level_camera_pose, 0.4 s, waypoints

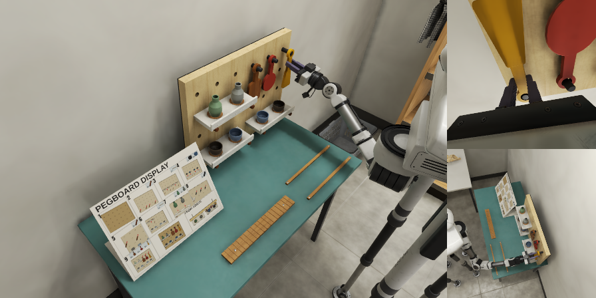R 302 707 1274, -69 -16 70, -71 0 -70, 21. Base. Camera 1801, 1 70 72, 100 -1 0
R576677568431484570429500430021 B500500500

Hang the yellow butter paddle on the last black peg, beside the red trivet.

R574677570430484570429501430000
